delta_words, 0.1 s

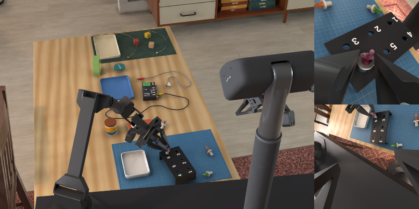R 269 979 1166, -68 72 12, 60 46 65, 66. L 15 1241 1276, 70 64 -32, -42 0 -91, 19. Camera 2050, -1 63 78, 100 1 0

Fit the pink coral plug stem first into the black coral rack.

R right 0 L right 15 up 14 near 8 tipaway 2 cw 2 tipleft 5 close 10
